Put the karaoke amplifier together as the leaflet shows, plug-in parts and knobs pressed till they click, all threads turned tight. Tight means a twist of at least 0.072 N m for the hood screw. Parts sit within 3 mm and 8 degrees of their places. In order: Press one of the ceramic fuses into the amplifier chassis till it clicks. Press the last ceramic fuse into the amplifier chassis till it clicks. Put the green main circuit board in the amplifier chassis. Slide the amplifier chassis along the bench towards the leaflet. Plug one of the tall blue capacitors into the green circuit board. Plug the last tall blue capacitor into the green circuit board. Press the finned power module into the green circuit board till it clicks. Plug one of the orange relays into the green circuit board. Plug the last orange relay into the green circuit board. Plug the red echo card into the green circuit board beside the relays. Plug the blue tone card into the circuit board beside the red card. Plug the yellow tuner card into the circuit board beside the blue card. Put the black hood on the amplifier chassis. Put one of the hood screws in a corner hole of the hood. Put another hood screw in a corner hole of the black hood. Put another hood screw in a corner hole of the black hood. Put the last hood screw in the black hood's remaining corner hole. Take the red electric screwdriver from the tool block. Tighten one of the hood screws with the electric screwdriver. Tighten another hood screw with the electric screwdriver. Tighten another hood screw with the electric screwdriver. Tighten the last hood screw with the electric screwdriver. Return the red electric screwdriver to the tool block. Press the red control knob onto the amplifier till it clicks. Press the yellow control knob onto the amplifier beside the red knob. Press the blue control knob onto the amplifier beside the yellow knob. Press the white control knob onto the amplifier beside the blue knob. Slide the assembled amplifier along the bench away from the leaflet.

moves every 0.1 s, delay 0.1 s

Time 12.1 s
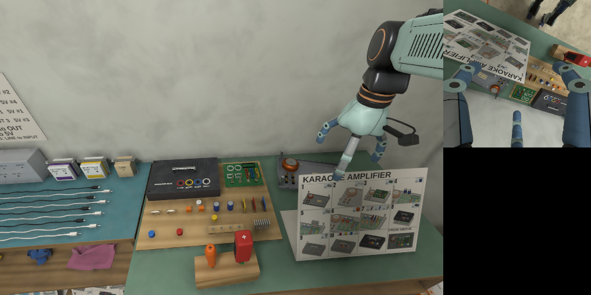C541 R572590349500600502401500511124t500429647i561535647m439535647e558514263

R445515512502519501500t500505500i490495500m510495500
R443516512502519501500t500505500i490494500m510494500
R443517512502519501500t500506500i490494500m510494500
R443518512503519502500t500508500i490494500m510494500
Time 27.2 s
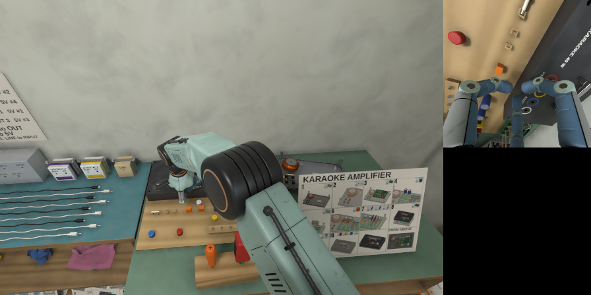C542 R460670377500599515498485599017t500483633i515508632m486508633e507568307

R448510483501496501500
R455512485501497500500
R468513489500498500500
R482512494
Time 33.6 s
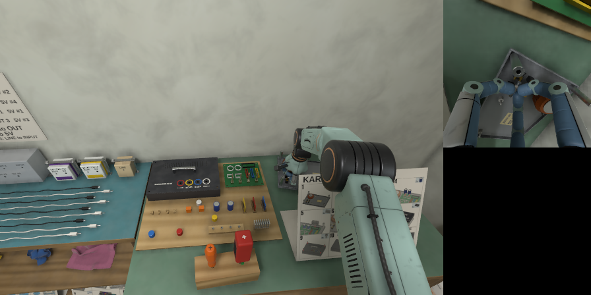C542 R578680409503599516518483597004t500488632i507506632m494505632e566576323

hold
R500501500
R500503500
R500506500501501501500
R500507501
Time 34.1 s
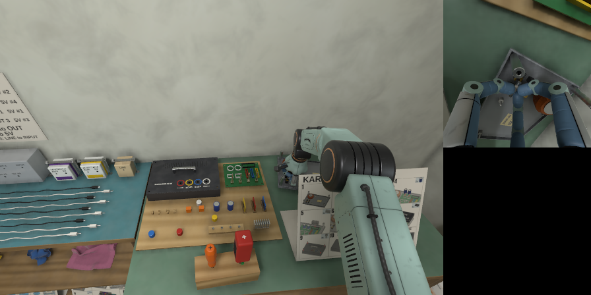C542 R578681409502599517519483597004t500488632i507506632m494505632e566576324

R500506500500501500500
R500503500t500502499i499498499m500498498
Rt500499500i503500500m496500500
R500501500t500497500i505502500m493502500
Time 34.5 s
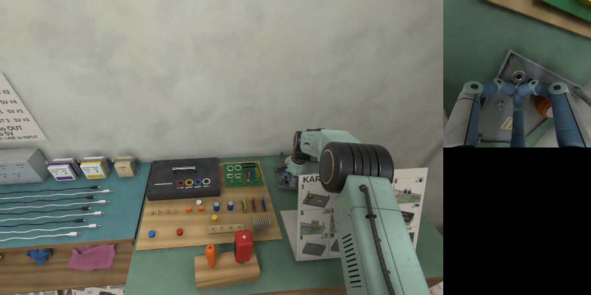C542 R578683409503599517520483597006t500487632i508506632m492506632e566577324

Ri506502501
Rt500498501m495502501
Rm498501500
hold
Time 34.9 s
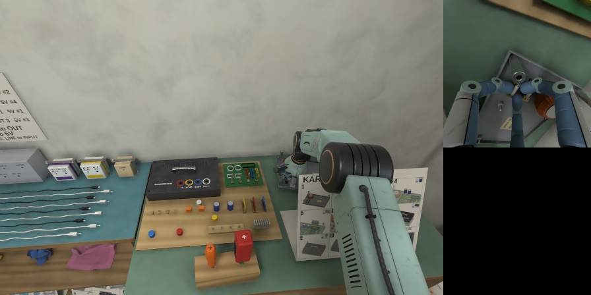C542 R578683409503599517520483597014t500485633i513508633m487508632e566577324

R500499500
R500495500
R501491501
R502493505499500500500
R502496509
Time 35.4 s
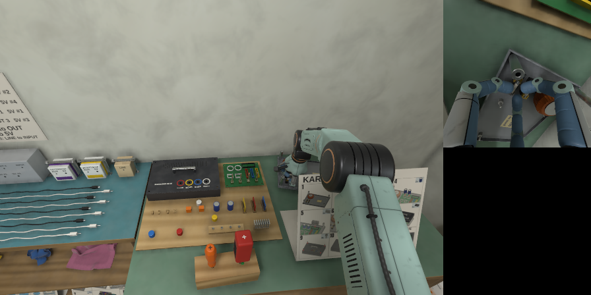C541 R578680410503599517520483597014t500485633i513508633m487508632e567577324

R502499506499500500500
R501500502
R500500500
hold
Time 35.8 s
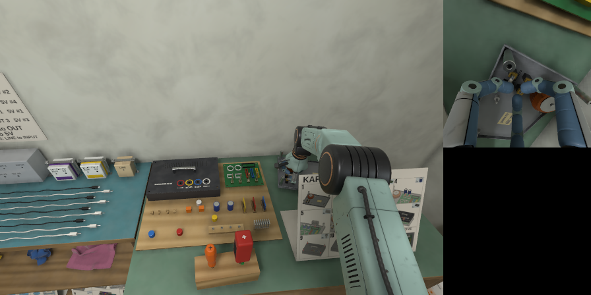C542 R579680412503599515520484597015t500485633i513508633m487508632e567579325

hold
R500504500
R500508500
R500509500
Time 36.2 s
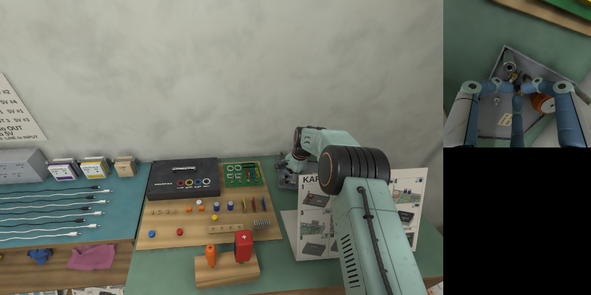C541 R579681412503599516520484597014t500486632i513508633m487508632e567580325

R500509500
R500508501
R500504501
R500494501t500498503
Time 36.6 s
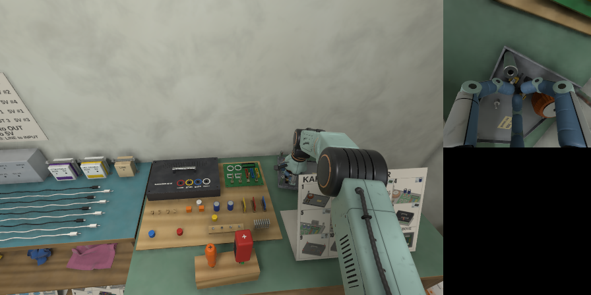C541 R578683412503599515520484597013t500486631i513508633m487508632e567581325

R500484501
R500477500
R500479499t500500499
R500488500t500500499
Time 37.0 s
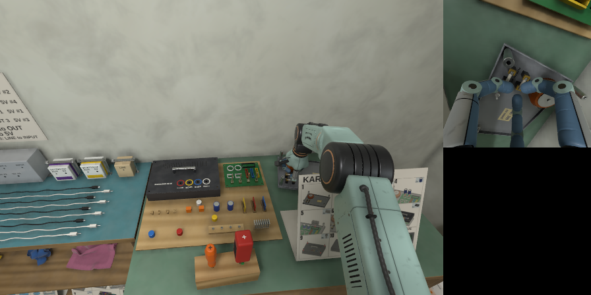C541 R578675412503599516520484597015t500485633i513508633m487508632e567576324

hold
hold
R500500500
hold
B500495500
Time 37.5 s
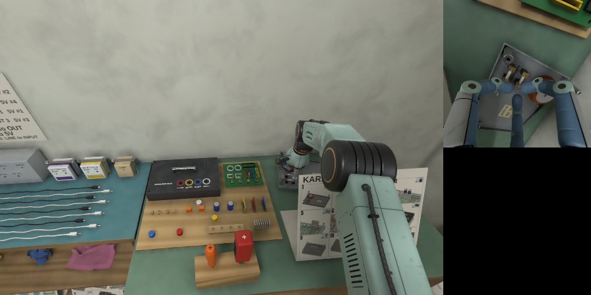C542 R578674412503599516520484597015t500485632i513508633m487508632e567576323

B501487500
R502500500 B501479500
B501473500
B501472500
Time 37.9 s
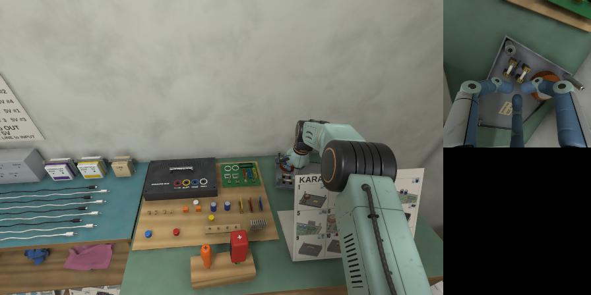C542 R579673412503599516520484597015t500485632i513508633m487508632e568575323

B501474500
B501480500
B501489500
hold
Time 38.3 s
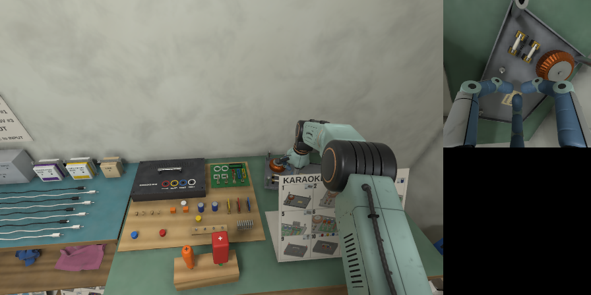C542 R578674412502599516520484597015t500485632i513508633m487508632e566576323

R498500500500500499500
hold
hold
R501500500
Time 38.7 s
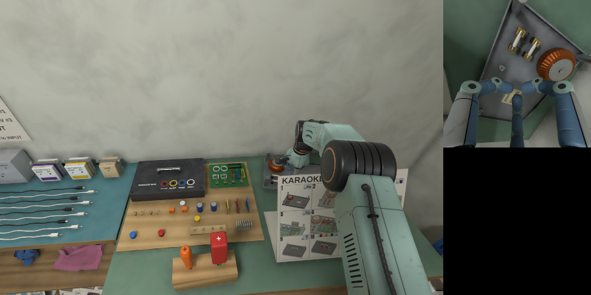C541 R579673412503599516520484597015t500485632i513508633m487508632e567575323

hold
hold
R494495499500499500500t500494500i505503500m495503500
R486490499499498500500
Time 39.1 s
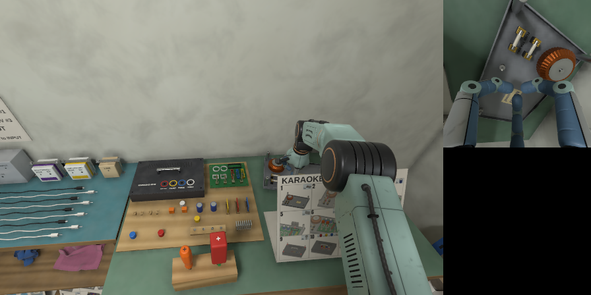C542 R578673412503599515520484597015t500484632i513508633m487508632e566575323

R473488497498497500500
R461490496497496500500
R452492496496494500500
R446495495496493500500
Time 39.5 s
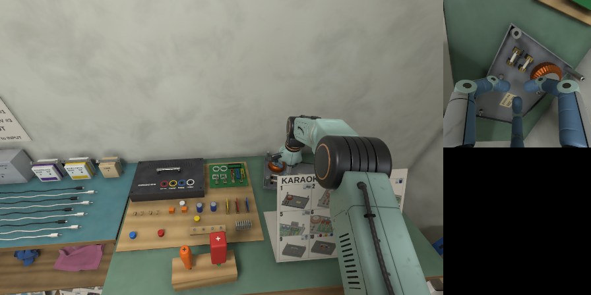C541 R565669410502599512514487598026t500479632i518511633m482511632e558571323

R443496494496493500500
R443497494496493500500
R443498494495493501500
R444499495495493501500
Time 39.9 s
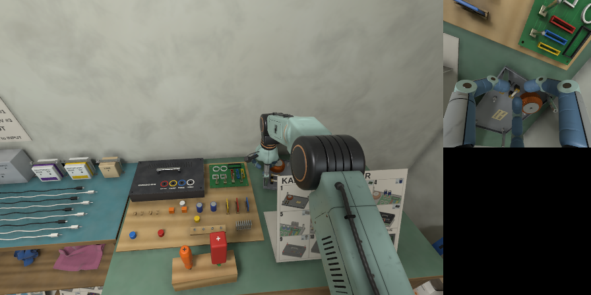C541 R539667407502600507503493600026t500479632i518511633m482511632e546573323

R449500495496494501500
R456500495497495501500
R466500497498496501500
R477501498498497501500
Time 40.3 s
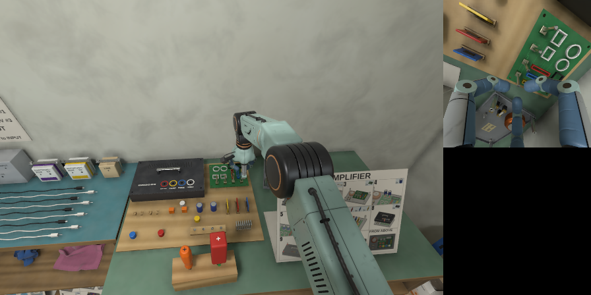C542 R518667405501600501495499600026t500479632i518511633m482511632e536579323

R489501499
R497501500500499500500
R500500500
hold
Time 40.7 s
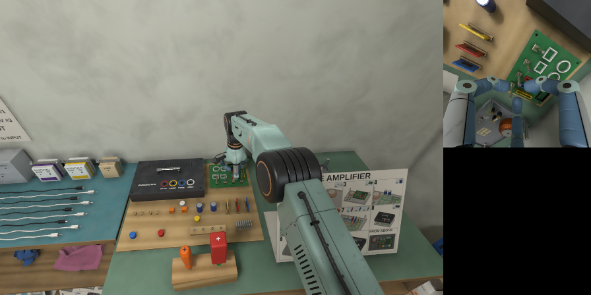C542 R514667404500600500492500600026t500479632i518511633m482511632e535580323

R500501500
R500507502
R500514504
R500521503
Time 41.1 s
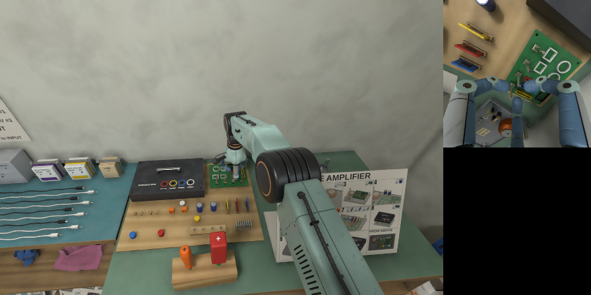C541 R514669405500600500492500600026t500479632i518511633m482511632e534584324

R500525501
R500528500
R500527500
R500521500
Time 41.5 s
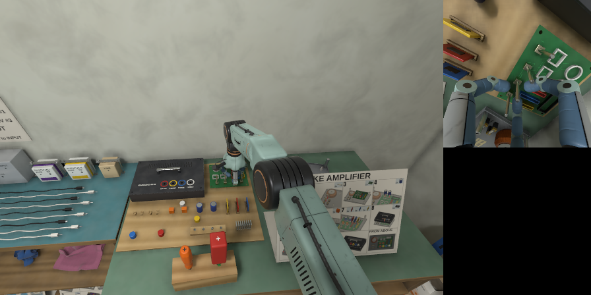C542 R514680405500600500492500600026t500479632i518511633m482511632e534592325

R500514500
R500507500
hold
Rm500500501
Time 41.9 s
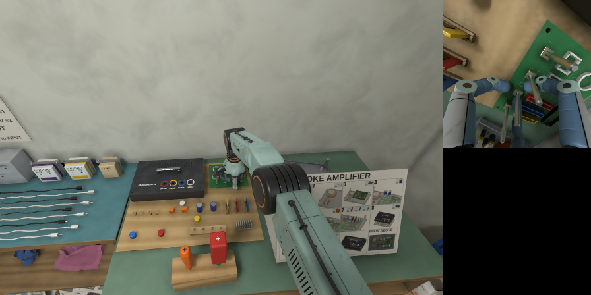C541 R514685405500600500492500600026t500479632i518511633m482510632e534594326

Rt500506500i496497500m504498501
hold
Ri495497500m504498500
Rt500504500i495497500m505497500
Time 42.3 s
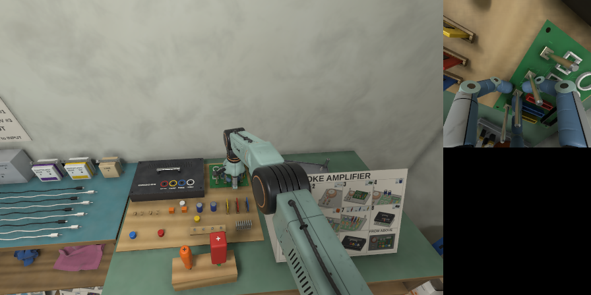C542 R514685405500600500492500600017t500484632i515508633m485508633e534594325

Rt500503500i495497500
Rt500504500i499500499m505498499
Rt500504500m500501499
R500501500t500502500m500501499
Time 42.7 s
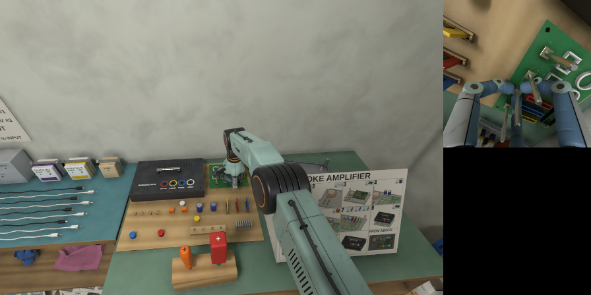C541 R514685405500600500492500600012t500488633i513508633m487507633e534594325

Rt500504496i490494494m509495494
Rt500510492i482490487m518490487
Rt500514488i478487480m523487480
Rt500511492i481490486m519491486
Rt500509493i483492487m518492487
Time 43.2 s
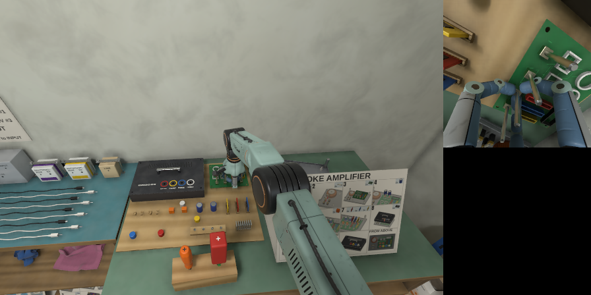C542 R514685405500600501492499600010t500489632i513506633m487506633e534594325

hold
Rt500511492i481491485m520491485
Rt500513490i479490483m521490482
Rt500514489i477489481m523489480
R500500500500500501500
R500494500503500501500
R500487499507500500500t500512490i479490482m522490482
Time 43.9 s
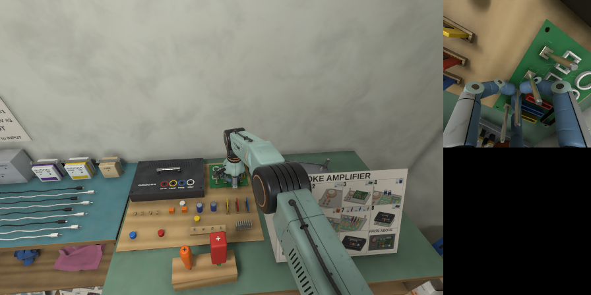C542 R514684405500600503492497600010t500489632i512506633m487506633e534590325

R500482498507500500500t500510492i482492485m519492485
R501480498505500501500t500511492i480490483m521490483
R505479500503500501500t500512491i478489480m523489480
R512479500501501500500t500513490i477488479m523488478
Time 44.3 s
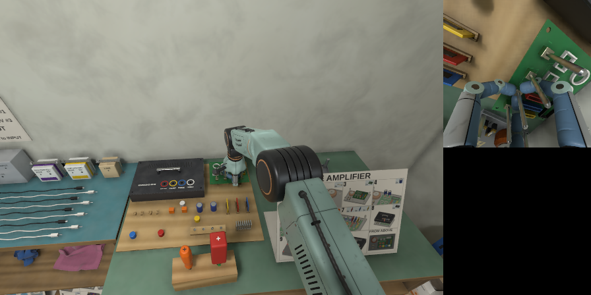C542 R515676405499599511492489599010t500490631i512507634m487507634e535577322

R526481499500502500500
R540483498501504500500
R548488498501504500500t500513491
R550491498500504500500
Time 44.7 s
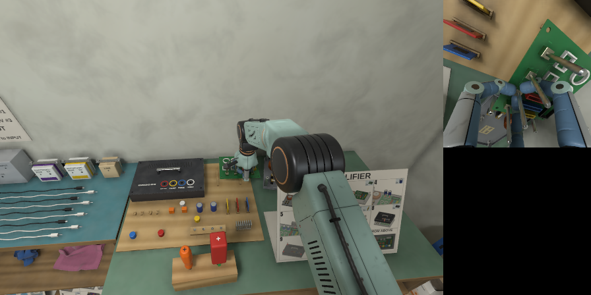C541 R533669405500599512498488599010t500490631i512507634m487507634e543568321

R550494498500505500500
R551496498500505500500
R551498497500504500500
R551499498500505500500
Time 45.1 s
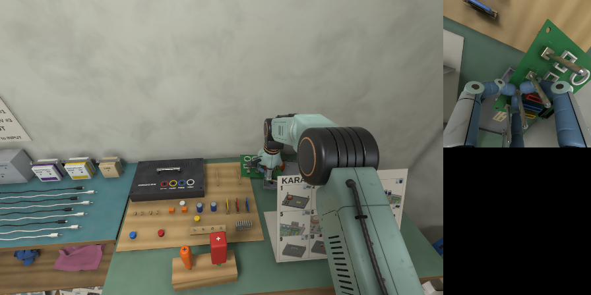C542 R553668404500599512504488599010t500490631i512507634m487507634e554564320

R552500498500505499500
R550502497501504499500
R551503497501505500500
R550504498500505500500
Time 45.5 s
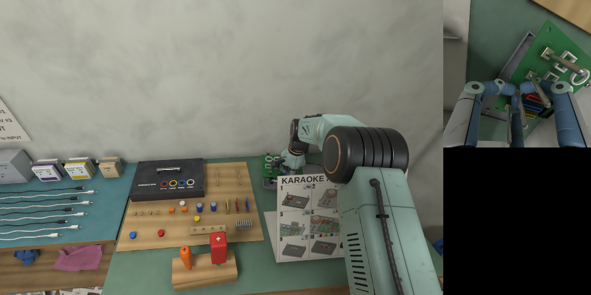C542 R576669403501599512511488599010t500490631i512507634m487507634e565565319

R550507498500504500500t500512491i476489478m524489478
R548509498501504500500
R539511498501504500500
R529513499501503499500
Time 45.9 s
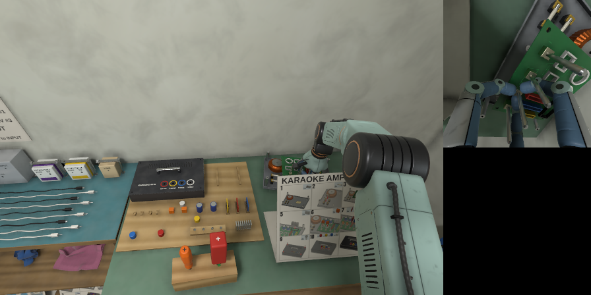C542 R596673402501599512517488598010t500490631i512507634m487507634e576570320

R515515500
R504514500
R500508500
hold
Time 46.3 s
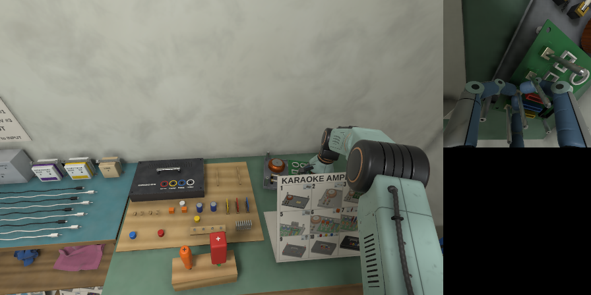C542 R600678402502599512518487597010t500490631i512507634m487507634e578574321

hold
hold
R499502501503499500500t500512492m524489477
R499504502505499500500
hold
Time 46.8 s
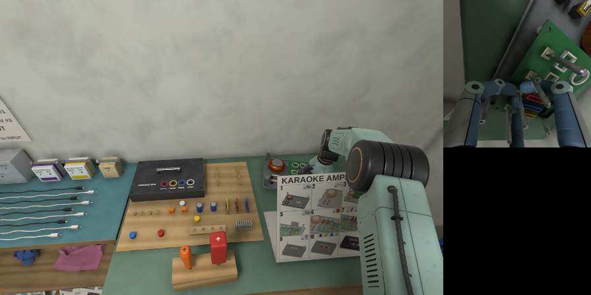C542 R600679402502599515518485597010t500490631i512507634m487507634e578573320

hold
R500499500501500500500
hold
hold
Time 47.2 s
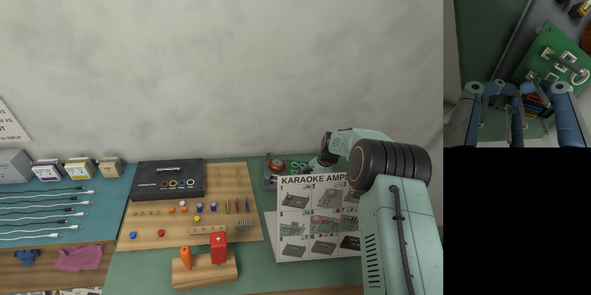C542 R600679403502599517518483597010t500490631i512507634m487507634e578573320

R500505500t500511493i476490477m525489477
R500510500
R500511500
R500508500
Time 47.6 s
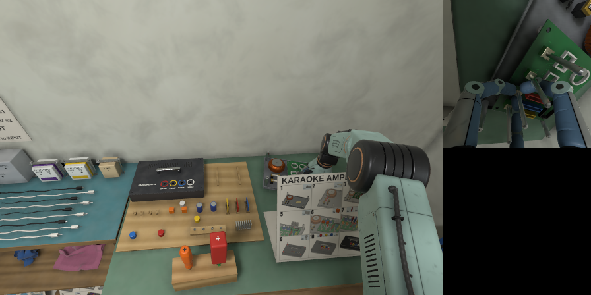C542 R600682403502599517518483597010t500490631i512507634m487507634e578575321

R500506500
R500504500
R500503500
hold
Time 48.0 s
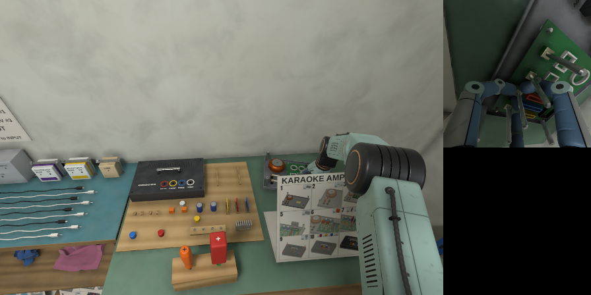C542 R600685403502598517518483597010t500490631i512507634m487507634e578576321

hold
Rt500505497i486494490m514494490
Rt500499500i499500500m501500500
Rt500498500i502501500m498501500
Rt500496500i504502500m496502500
Rt500491501i507504500m493504500
R500501500499500500500i507504499m493504499
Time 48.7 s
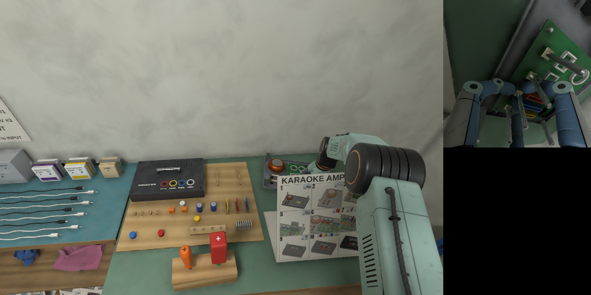C542 R600685403502598517518483597018t500485631i515509633m484509633e578576321

Ri506503499m494504499
Rt500496501i504502499
Rt500496502
Ri502500500m501499500
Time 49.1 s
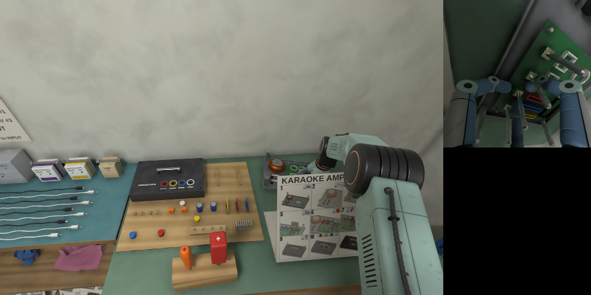C542 R600685403502599516518483597030t500480631i520512632m479513632e578577322

R500501500t500500501i499499499m502499499
Rt500506497i492495495m508495495
Rt500512494i485491490m515491490
Rt500515492i482489487m518489487
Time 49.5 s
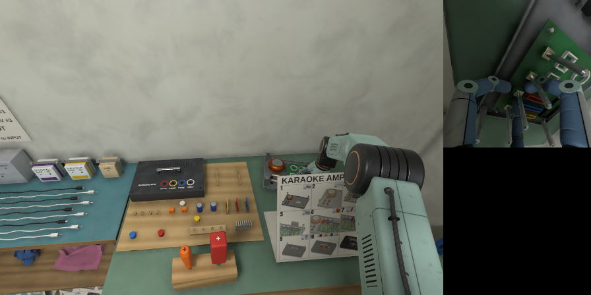C542 R600685403502599516518483597013t500488628i513507627m486507628e578577322

Rt500494504i505502505m496502505
Rt500490506i506504506m494504506
R500495499t500489505i507505506m493505506
R500484500t500495502
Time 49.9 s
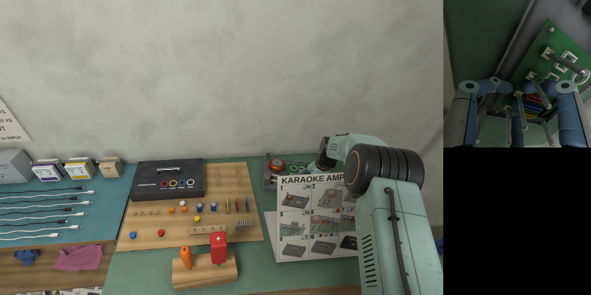C542 R600684403502599516518483597025t500480633i518510633m482510633e578576321

R500475500i502501501m499501500
R500469500t500501500i499499500m501499499
R500469500i498499499
R500470500m501499499
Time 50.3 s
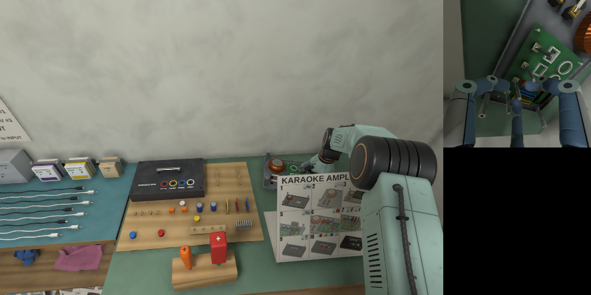C541 R600672403502599517517483597027t500479633i519511634m481511633e577568319

R498475501
R495483501
R486491501498500500500t500498500i502501500m499501500
R474496501496500500500
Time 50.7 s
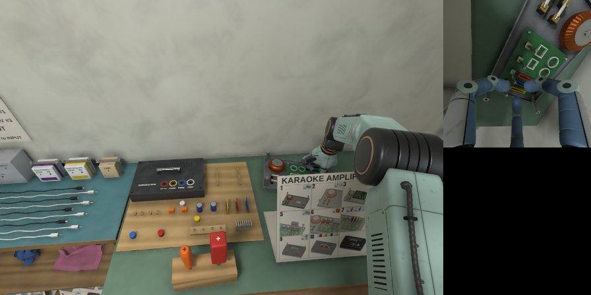C541 R597664403502599516518484597027t500478633i518511633m481511633e575564317

R461499502495500501500
R449500502494500501500
R443501502493500501500
R441503502492500501500
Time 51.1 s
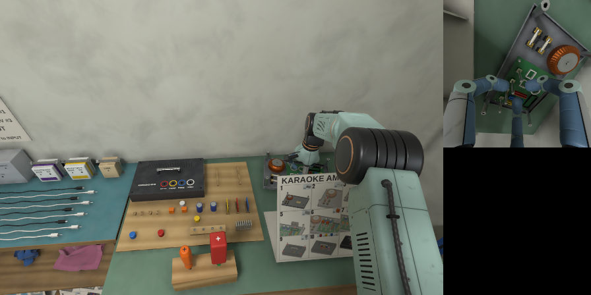C542 R576664403501600507518493598030t500477633i520512633m480511633e565566320

R444506502492501501500
R450507502493501501500
R461507502495500500500
R473508501497500500500
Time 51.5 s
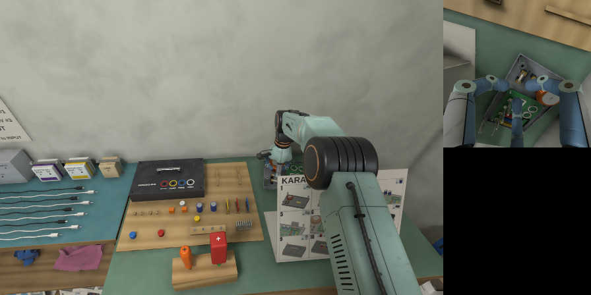C542 R553667404501600496518504598030t500477633i520512633m480511633e555575324

R486506500498500501500
R495503500
hold
hold
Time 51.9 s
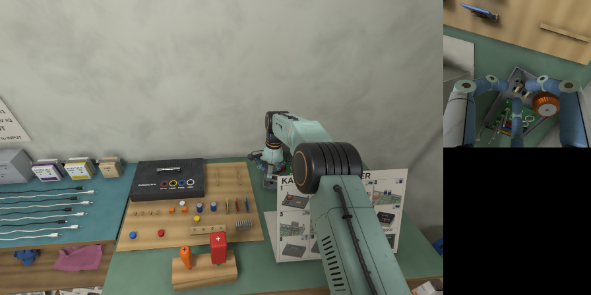C542 R550668404500600495518505598030t500477633i520512633m480511633e553577325

R500509499
R499518499
R499520499
R500516500
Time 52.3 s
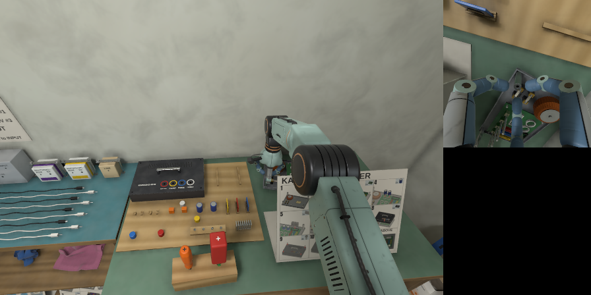C542 R550674403500600495518505598030t500477633i520512633m480511633e553580325

R500515500
R500513500
R500507500
hold
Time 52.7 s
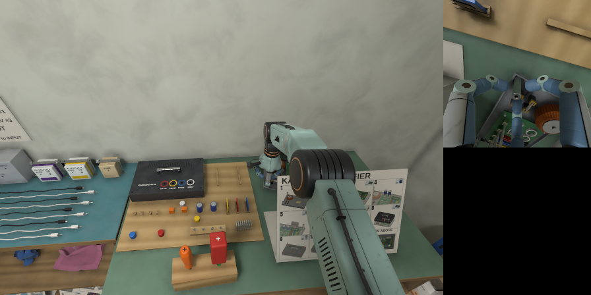C542 R550679403500600495518505598030t500477633i520512633m480511633e553583326

hold
Rt500506500i495497500m505497500
hold
Rt500505500
Rt500504500i495497500m505497500
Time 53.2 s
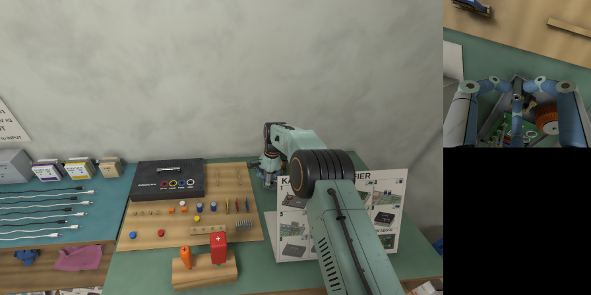C542 R550679403500600495518505598020t500482633i516509633m485509633e553583326

Rt500504500i495497500m505497500
Rt500504500i495497500m505497500
Rt500505499i495497499m505497499
Rt500500499i497498499m500500499
